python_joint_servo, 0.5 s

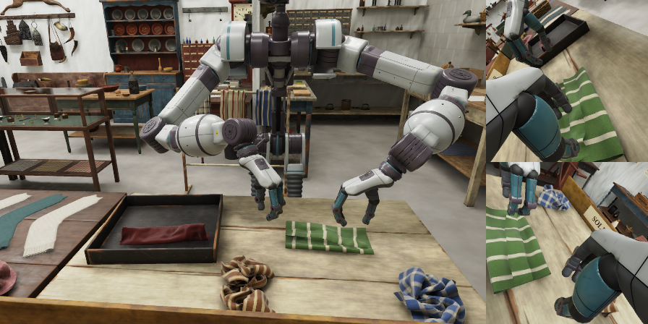R joints 53 36 -53 113 40 -70 20, 629 -21 912, 0 0 -100, 77 63 1, 40, tips 21 28 153, 30 88 155, 6 89 155. L joints 76 60 -82 98 108 -53 -63, 612 241 884, 1 -2 -100, -5 100 -2, 49, tips 20 -23 153, 31 -92 155, 5 -92 155. Torso joints 533. Base. Camera 1499 11 1402, -93 -11 -36, -11 99 -2
right.servo_j([0.931, 0.620, -0.930, 1.969, 0.706, -1.213, 0.352])
right.gripper.move(0.040)
right.move_thumb(0.021, 0.028, 0.153)
right.move_index(0.030, 0.088, 0.155)
right.move_middle(0.006, 0.089, 0.155)
left.servo_j([1.332, 1.043, -1.427, 1.715, 1.885, -0.924, -1.104])
left.gripper.move(0.049)
left.move_thumb(0.020, -0.023, 0.153)
left.move_index(0.031, -0.092, 0.155)
left.move_middle(0.005, -0.092, 0.155)
torso.move(0.533)
base.move(0.000, 0.000, 0.000)

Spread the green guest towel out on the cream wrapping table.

right.servo_j([0.876, 0.570, -0.944, 2.020, 0.529, -1.278, 0.520])
right.move_thumb(0.022, 0.028, 0.153)
left.servo_j([1.314, 1.134, -1.475, 1.855, 1.652, -0.668, -0.647])
left.gripper.move(0.048)
left.move_thumb(0.021, -0.025, 0.153)
left.move_index(0.031, -0.093, 0.155)
left.move_middle(0.006, -0.092, 0.154)
